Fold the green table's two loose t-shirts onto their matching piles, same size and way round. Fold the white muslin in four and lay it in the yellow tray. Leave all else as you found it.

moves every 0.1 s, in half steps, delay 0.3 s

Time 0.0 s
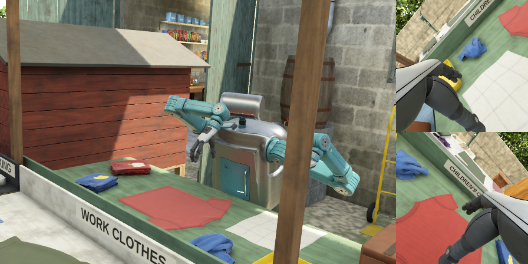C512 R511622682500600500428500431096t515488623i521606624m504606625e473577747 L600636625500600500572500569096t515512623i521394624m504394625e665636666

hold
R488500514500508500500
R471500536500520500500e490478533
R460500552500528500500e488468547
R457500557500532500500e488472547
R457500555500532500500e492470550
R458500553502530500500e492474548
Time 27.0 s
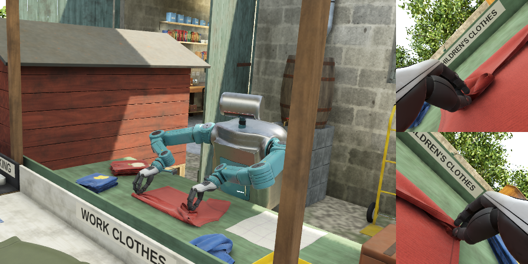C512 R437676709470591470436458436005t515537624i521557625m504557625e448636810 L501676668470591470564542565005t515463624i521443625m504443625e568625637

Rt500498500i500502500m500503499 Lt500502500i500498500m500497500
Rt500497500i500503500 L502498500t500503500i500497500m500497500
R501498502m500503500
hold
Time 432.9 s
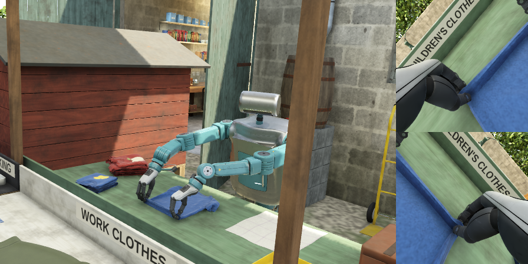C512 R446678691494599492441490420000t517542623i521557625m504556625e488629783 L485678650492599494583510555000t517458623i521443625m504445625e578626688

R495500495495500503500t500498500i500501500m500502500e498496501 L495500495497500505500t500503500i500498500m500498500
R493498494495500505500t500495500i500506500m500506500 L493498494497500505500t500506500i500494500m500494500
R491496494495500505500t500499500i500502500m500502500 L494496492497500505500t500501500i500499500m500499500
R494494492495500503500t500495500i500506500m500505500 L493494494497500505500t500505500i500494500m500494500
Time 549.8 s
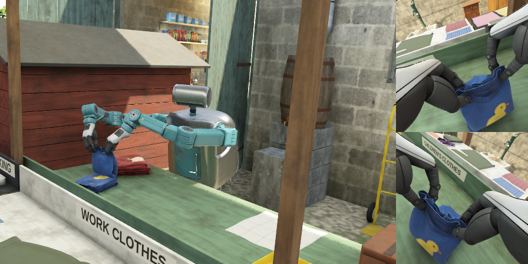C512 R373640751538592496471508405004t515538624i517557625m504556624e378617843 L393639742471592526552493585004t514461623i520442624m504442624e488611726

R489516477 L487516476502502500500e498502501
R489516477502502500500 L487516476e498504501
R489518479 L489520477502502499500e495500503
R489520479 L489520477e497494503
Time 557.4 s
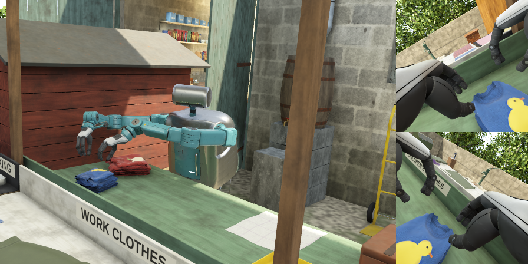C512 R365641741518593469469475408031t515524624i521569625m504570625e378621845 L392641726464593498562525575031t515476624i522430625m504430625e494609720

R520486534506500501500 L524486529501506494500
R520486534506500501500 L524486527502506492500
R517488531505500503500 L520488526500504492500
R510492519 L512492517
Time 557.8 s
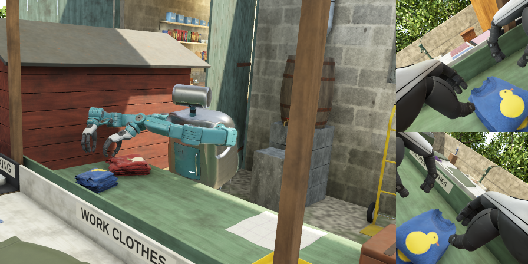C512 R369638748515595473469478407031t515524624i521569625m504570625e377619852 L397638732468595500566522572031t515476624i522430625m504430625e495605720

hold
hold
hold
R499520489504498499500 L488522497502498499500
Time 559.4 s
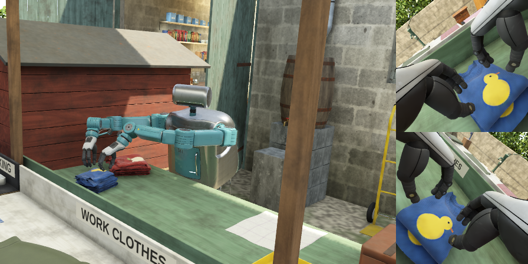C512 R370657745515598491475495403033t515523624i521570626m504571625e378623843 L391657734484598507565505576033t515477624i522429625m504429625e486613728

R500524500 L500526500502500499500
R500522500 L500520500
R500516500502500500500 L500514500
R500508502 L501508502
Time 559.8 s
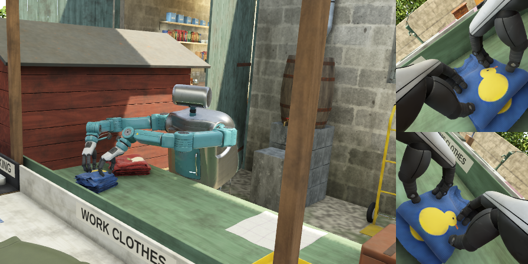C512 R370664745516599493476497403033t515523624i521570626m504571625e378624842 L391664734485598508564503576033t515477624i522429625m504429625e486617728

R501504504 L501504504
R502504509i500501500 L502504507
R504502509 L506502510e500492498
R505502512 L506502510t500501501
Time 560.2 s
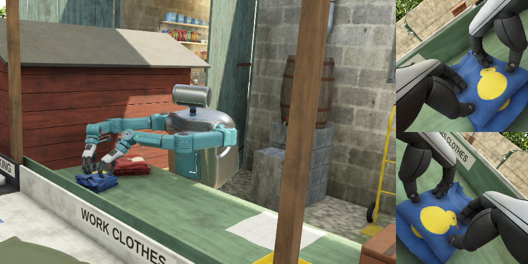C512 R370666745515599494476498403033t515523624i521570625m504571625e378626842 L391666734485598509564503577032t515477624i522429625m504429625e485618728

R505502512 L506500510
R504502509 L504500507
R502500507 L505500505t500502500
R501494504t499500501i499499500 L503494503
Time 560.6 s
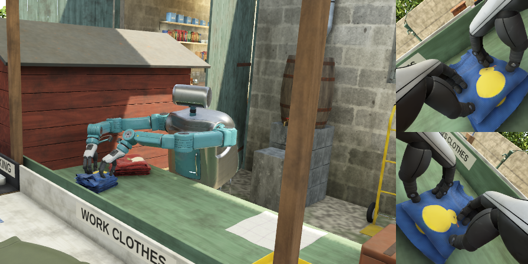C512 R371667747515599494476498403033t515523624i521572626m504571625e378626844 L392666736485598509564503576033t515476624i522429625m504429625e486617728

R499486504498500500500 L501486502498500500500
R500476502i500498500 L502476500498500501500
R500470502498500500500 L502468500t501500500
R500466502494502501500i501500500 L504466499497500503500t500499500
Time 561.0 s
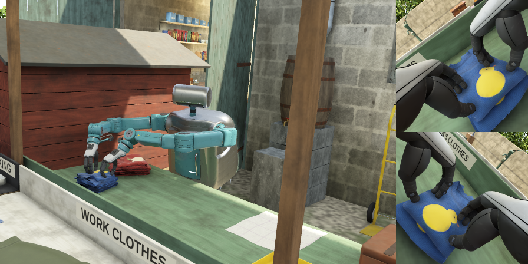C512 R372666748515599494476498403033t515523625i521572626m504571625e378626846 L393665737485598509564503576034t515478625i522429625m504429625e486617727

R499466504492504500500t501500499 L506468501497502505500
R501464506492504500500 L506466501494504507500
R502464509492502500500 L508464500494504507500
R502462509492502500500 L512462501496504507500
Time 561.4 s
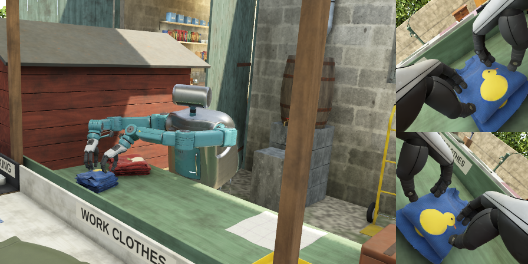C512 R372659749515598490475494403033t515523625i521570626m504571625e378624847 L394659737483598507564506576034t515478625i522429625m504429625e487614727

R501460511492504500500 L514458501496504507500e520472484
R503458513492504500500 L516456500496504507500e520472484
R503454513492502500500 L516456500495506505500
R503452513492502500500 L519454498495504505500
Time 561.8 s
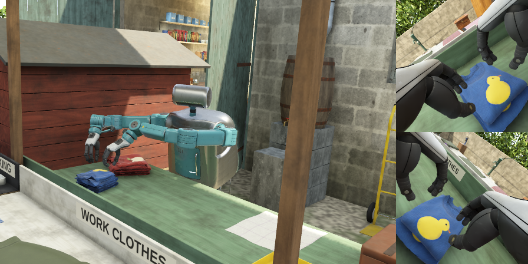C512 R372651750515598484472488405033t515523624i522571626m504571625e377622851 L396651738478597504566512574033t515477625i522429625m504429625e490611724

R502454515494504501500e499480520 L519454498496504507500
R501470511496502501500 L513472499
L504490499
hold
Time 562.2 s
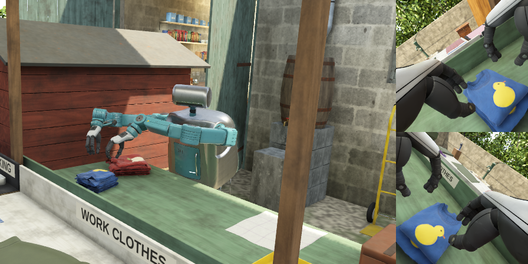C512 R372641753514596477470482406033t515523624i522571626m504571625e377620855 L399641737473596501568518571033t515477625i522429625m504429625e494606721

hold
hold
B500503500
B500508501
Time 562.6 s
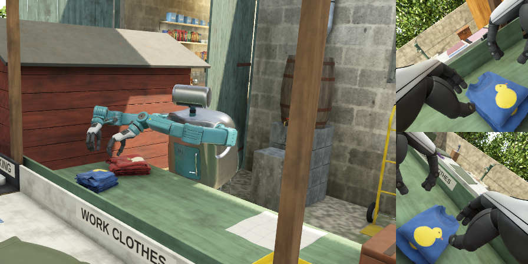C512 R372639754513596476470481407033t515523624i522571626m504571625e377618857 L400638737472596501568519570033t515477625i522429625m504429625e496604719

R502500499 B499515501
B498521501
B498527501
B497533502
B497538503
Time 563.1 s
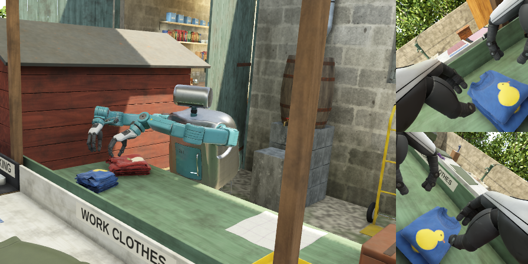C512 R375639751514596476470481407033t515523624i522571626m504571625e379618855 L403639735472596501568519571033t515477625i522429625m504429625e499604717

B497543503
B496548502
B495553503
B495556503
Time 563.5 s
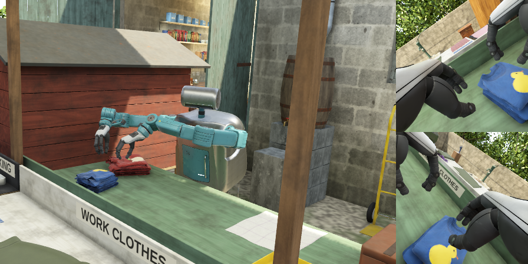C512 R387639742514596476471481406033t515523624i522571626m504571625e391618846 L415639726472596501568519571033t515477625i522429625m504429625e511604709

B495559504
B495563504
B495566504
B494568504
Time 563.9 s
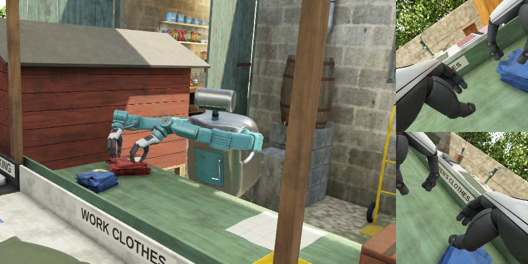C512 R407639727514596476471481406033t515523624i522571626m504571625e410618831 L435638711472596501567519572033t515477625i522429625m504429625e531604695

B494569504
B494570504
B494571504
B494571504
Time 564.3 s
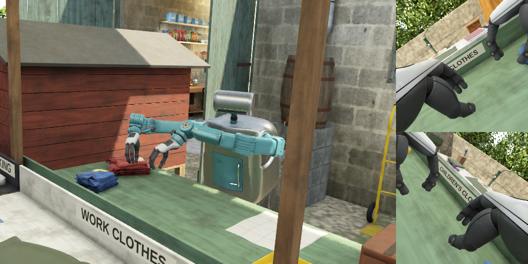C512 R432639708514596477473481406033t515523624i522571626m504571625e433618812 L461639693472596500566519572033t515477625i522429625m504429625e557604678

B494570504
B494569504
B495567504
B495565504
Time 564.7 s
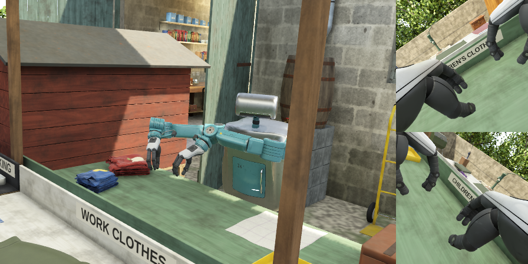C512 R460639689514596477474481405033t515523624i522571626m504571625e460618792 L488639673472596500565519573033t515477625i522429625m504429625e585604660

B495563504
B495560503
B495556503
B495552503
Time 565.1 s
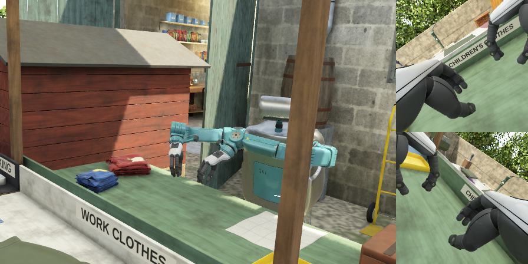C512 R486639670515596477475481405033t515523624i522571626m504571625e485618774 L515639655472596500564519574033t515477625i522429625m504429625e612604642

B496548503
B497543503
B497538502
B497533502
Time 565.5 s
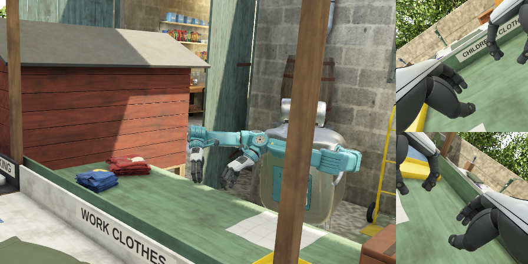C512 R509639655515596477476481405033t515523624i522571626m504571625e506618758 L538639640472596500564519575033t515477625i522429625m504429625e634604628

B498527501
B498521501
B499515501
B499509501
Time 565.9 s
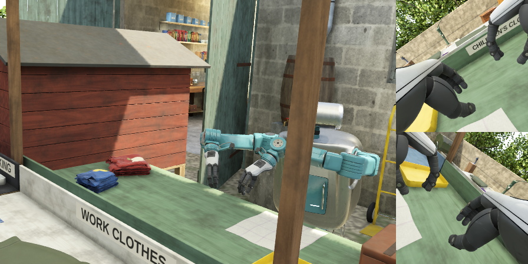C512 R524639644515596477477481405033t515523624i522571626m504571625e521618748 L553639630472596499563519575033t515477625i522429625m504429625e650604619

hold
hold
hold
hold
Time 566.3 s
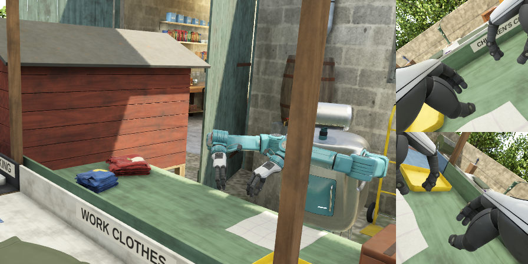C512 R531639640515596477477481405033t515523624i522571626m504571625e527618744 L560639625472596499563519575033t515477625i522429625m504429625e657604615

hold
hold
R500500498500498500500 L504500501500502500500
R505504489503492505500 L527502509497514495500
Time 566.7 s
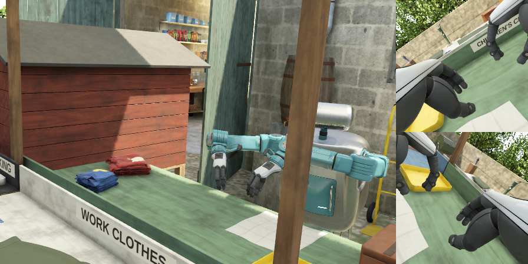C512 R531639640515596477477481405033t515523624i522571626m504571625e527618744 L560639626472596499563519575033t515477625i522429625m504429625e657604615

R511508480506484508500 L550504516496528491500
R514512477506478508500 L560506517497534489500
R516512477506478510500t500499500m500501500 L559508519497534489500
R516514477506478510500 L555510520495534488500
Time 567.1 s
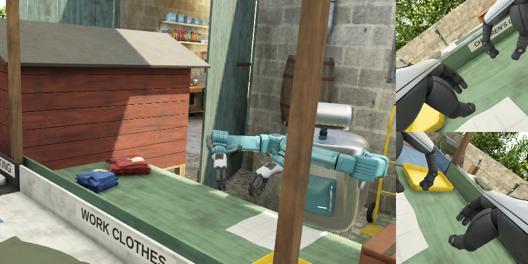C512 R531639639514597479481482403033t515523624i522571626m504571625e527618742 L564639627474597500569519570033t515477625i522429625m504429625e659604614

R518514476508478510500 L553510519495534488500
R518516476508480510500 L551512521497536489500e543500484
R518516478506480510500i500501500 L549514520497536489500t500501500i500499500m500499500e540498487
R520518478506478508500 L544514521495534488500e533500490
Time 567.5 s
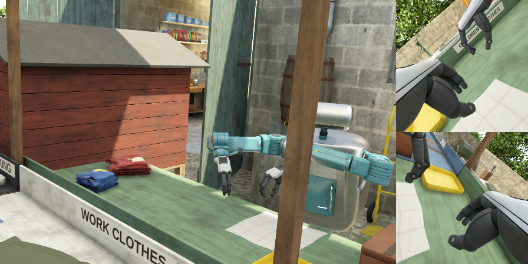C512 R535642634511598486499486401034t515522624i522571626m504572625e528618734 L577641631482598501586515550033t515477625i522429625m504429625e670605608

R522518477506478508500 L540514522495534488500e527502492
R522520477508480510500 L535516525497534489500
R522520477506480510500 L533516527497534489500
R522520479503480505500 L531518526498534493500
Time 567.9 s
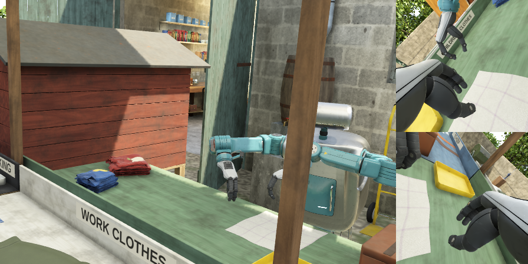C512 R539646629506600493516492402034t515522624i522572626m504572625e530618726 L587644636491600501596509525035t515478625i522428625m504428625e678605605

R522522479501480502500 L527520525499532498500
R524522477501480502500 L526524527500530498500
R526524478502480500500 L525526525500530498500
R528526480502480500500 L525528525500530498500
